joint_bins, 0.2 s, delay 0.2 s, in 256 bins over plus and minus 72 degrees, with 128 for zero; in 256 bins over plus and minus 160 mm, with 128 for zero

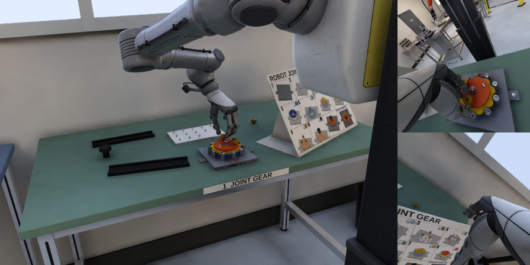R joints 46 89 -37 115 -108 66 -137, 560 -358 354, 0 0 -100, 100 0 0, 104, tips 9 -10 133, 25 112 135, 7 113 135, -11 113 131. L joints 61 40 -75 90 108 -78 -93, 534 116 79, 0 1 -100, 85 53 1, 23, tips 15 -31 134, 26 -71 135, 6 -71 135, -11 -45 63. Torso joints 881. Base. Camera -458 552 514, 88 -30 -37, -35 -94 -5

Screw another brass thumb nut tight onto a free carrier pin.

128 128 128 128 128 128 128 255 128 128 128 128 128 128 128 128 128 128 128 128 122 137 124 144 101 155 180 61 128 128 128 128 128 128 128 127 128 128 129 130 128 128 128 128
